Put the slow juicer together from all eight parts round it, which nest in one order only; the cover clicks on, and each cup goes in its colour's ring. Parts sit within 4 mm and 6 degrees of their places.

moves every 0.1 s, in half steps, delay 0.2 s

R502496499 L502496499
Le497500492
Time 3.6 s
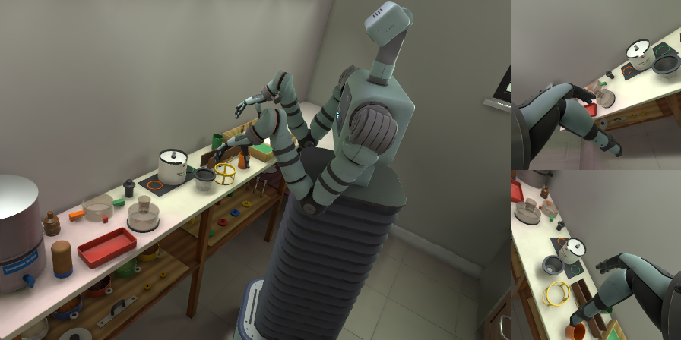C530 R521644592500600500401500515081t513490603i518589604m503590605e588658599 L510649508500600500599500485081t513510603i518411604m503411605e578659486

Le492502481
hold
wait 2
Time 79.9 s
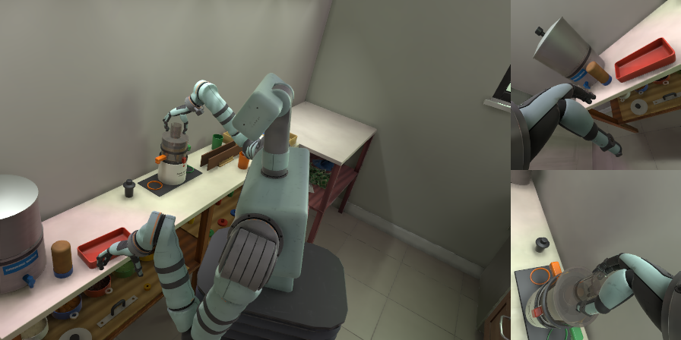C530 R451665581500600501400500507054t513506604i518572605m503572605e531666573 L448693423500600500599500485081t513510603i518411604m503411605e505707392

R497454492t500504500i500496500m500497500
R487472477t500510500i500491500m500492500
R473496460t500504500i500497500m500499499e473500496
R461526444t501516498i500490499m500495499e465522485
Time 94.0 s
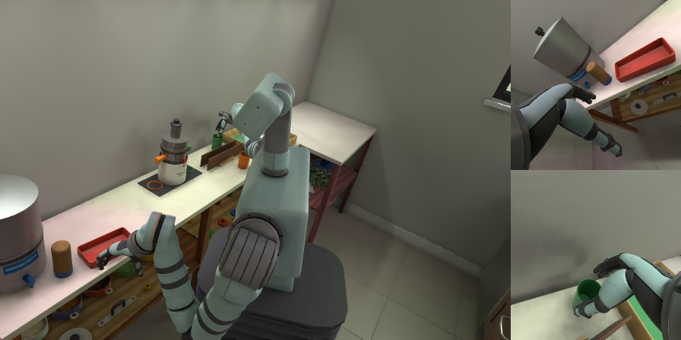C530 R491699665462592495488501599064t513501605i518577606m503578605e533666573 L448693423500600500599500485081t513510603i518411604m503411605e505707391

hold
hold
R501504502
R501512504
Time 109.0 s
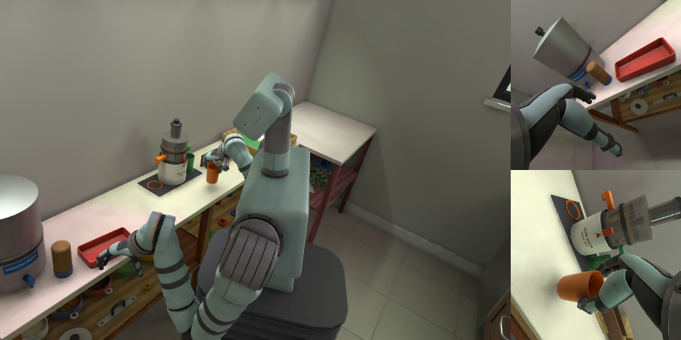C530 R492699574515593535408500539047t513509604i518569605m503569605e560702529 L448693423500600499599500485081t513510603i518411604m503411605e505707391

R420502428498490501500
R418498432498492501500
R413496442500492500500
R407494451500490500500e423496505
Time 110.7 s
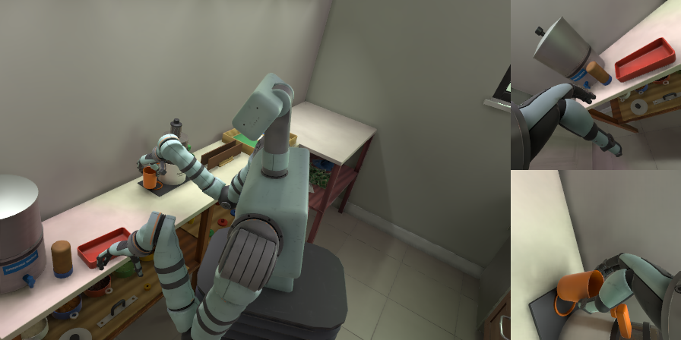C530 R434701554508593537403500523047t513509604i518569605m503569605e514700531 L448693423500600500599500485081t513510603i518411604m503411605e505707391

hold
R506498508
R512500518498500501500
R517500525497500502500
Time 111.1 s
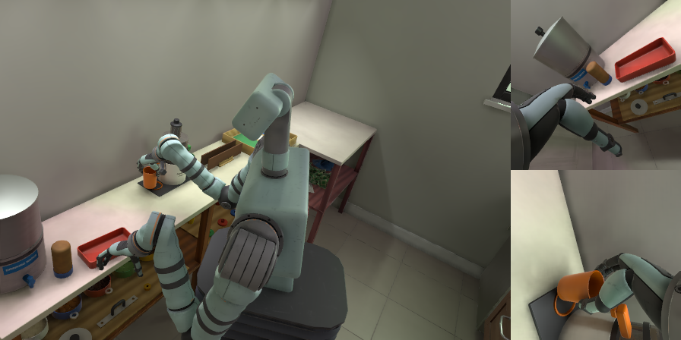C530 R434701554508593537403500523047t512509604i518569605m503569605e514700531 L448693423500600500599500485081t513510603i518411604m503411605e505707391

R517500528495500504500
R515502522
R512506516
R506508508
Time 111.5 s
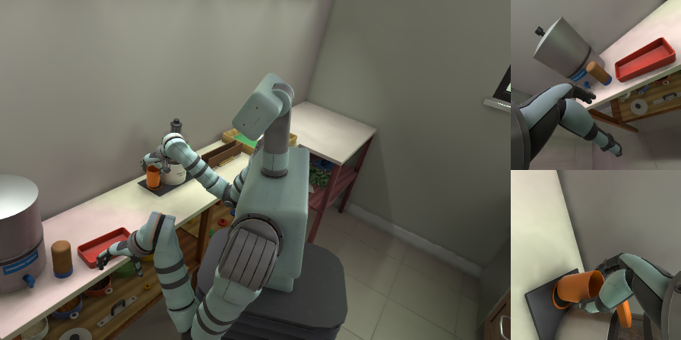C530 R437702559507594534403499523047t512509604i518569605m503569605e518700534 L448693423500600500599500485081t513510603i518411604m503411605e505707391

R503510500
R502508499
R502506499
R502502499
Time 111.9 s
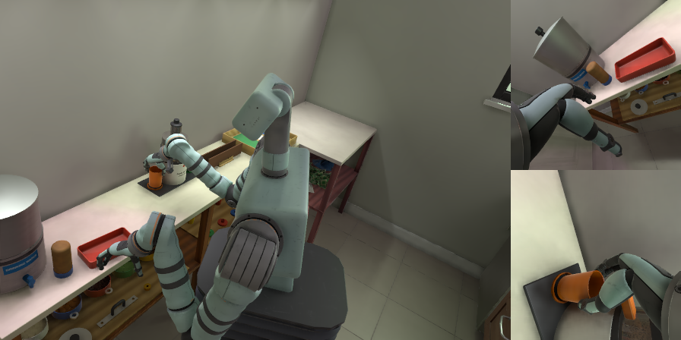C530 R438704562506594534403499523047t512509604i518569605m503569605e521700536 L448693423500600500599500485081t513510603i518411604m503411605e505707391

R502500499498500501500t501512499
hold
hold
Rt501506500i500496500m500498500
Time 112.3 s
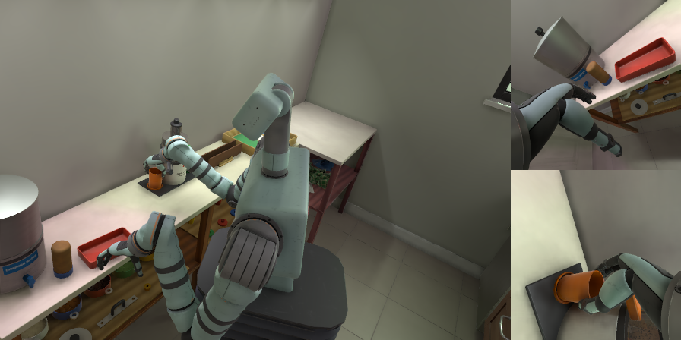C530 R438706562506594534403498523047t512510604i518569605m503569605e522700536 L448693423500600500599500485081t513510603i518411604m503411605e505707391

Rt499500500i500499500m500499500
Rt500499500i500501500m500501500
Rt500498500i500502500m500502500
Rt500498500i500503500m500503500
Rt500498500i500503500m500503500
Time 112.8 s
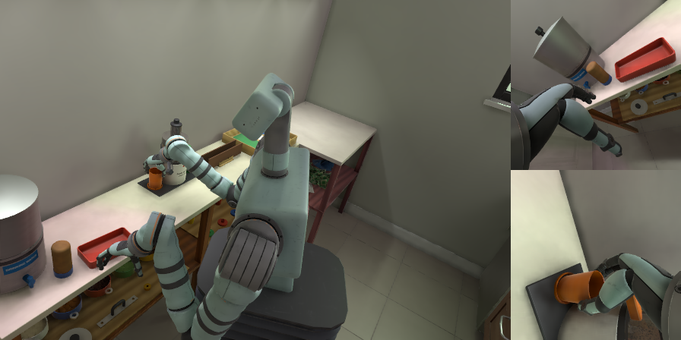C530 R438706561506594533403498523049t511508604i518570606m503569605e521700536 L448693423500600500599500485081t513510603i518411604m503411605e505707391

Rt501493500i500506500m500507500
Rt501494500
Ri500504500
hold
hold
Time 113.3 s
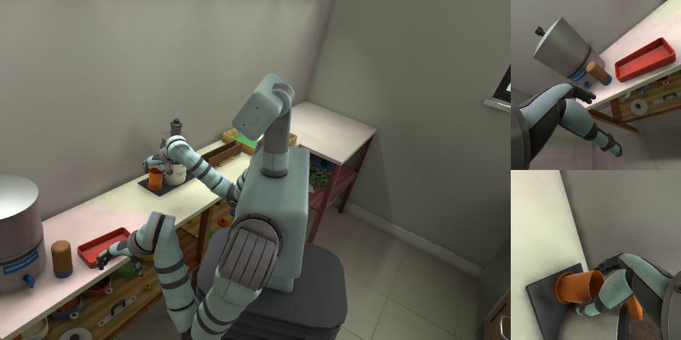C530 R438706562506594533403498523063t512502605i518576606m503577605e522700536 L448693423500600500599500485081t513510603i518411604m503411605e505707391

hold
R501486494
R500474490
R501464482
R502456473
R502446460
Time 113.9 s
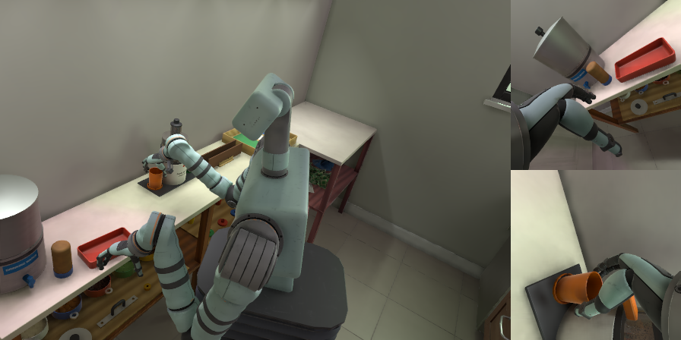C530 R438704561506594533403498523064t512501604i518577606m503578605e520700535 L448693423500600500599500485081t513510603i518411604m503411605e505707391

R503440449
R502442445
R502448448e456494458
R503466459e473494476
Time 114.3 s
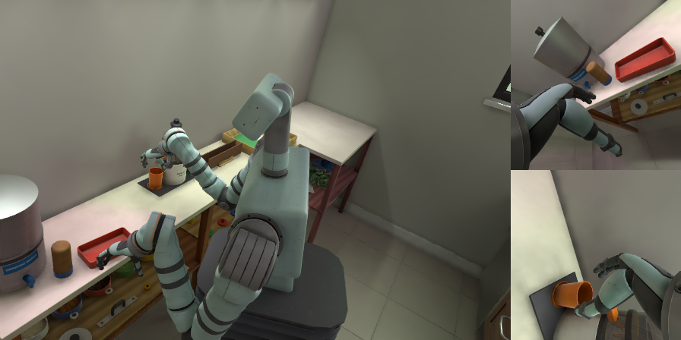C530 R438693553506594533403498522065t512501604i518577606m503578605e512700528 L448693423500600500599500485081t513510603i518411604m503411605e505707391

R503484472e488498489
R503494488
R502496496
hold
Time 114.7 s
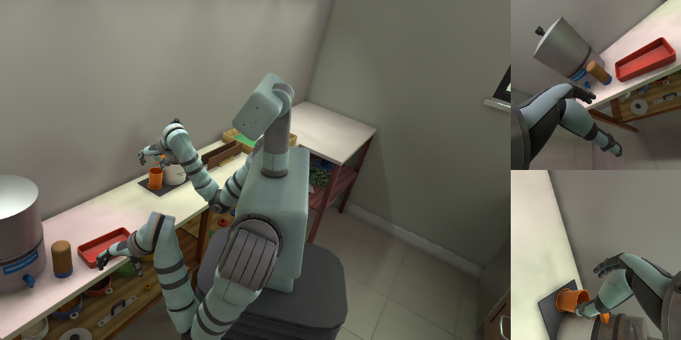C530 R439686544506594533403498523065t512501604i518577606m503578605e506699522 L448693423500600500599500485081t513510603i518411604m503411605e505707391

hold
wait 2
R501498502
hold
hold
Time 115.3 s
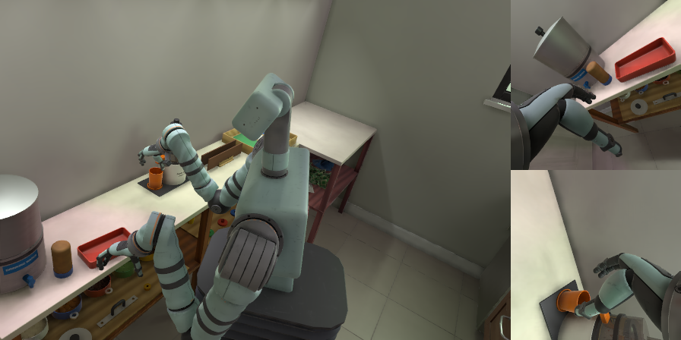C530 R439686543506594533403498523065t512501604i518577606m503578605e506699522 L448693423500600500599500485081t513510603i518411604m503411605e505707391

hold
hold
hold
hold
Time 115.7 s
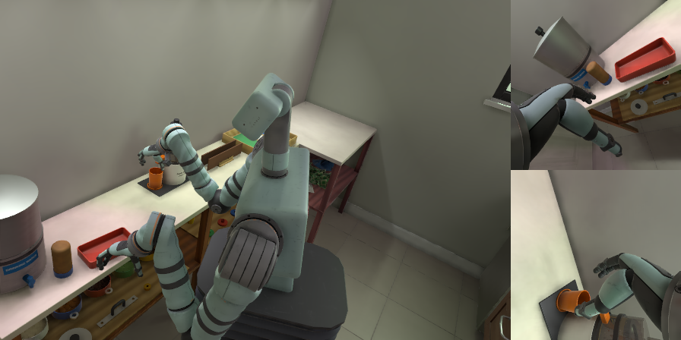C530 R438686543506594533403498523065t512501604i518577606m503578605e506699522 L448693423500600500599500485081t513510603i518411604m503411605e505707391

hold
hold
hold
hold
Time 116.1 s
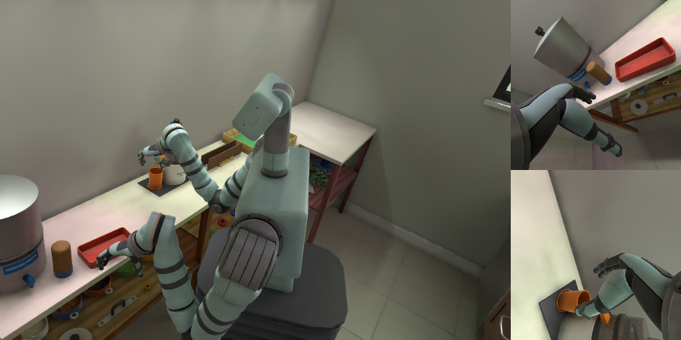C530 R439686544506594533403498523065t512501604i518577606m503578605e506699522 L448693423500600500599500485081t513510603i518411604m503411605e505707391

done
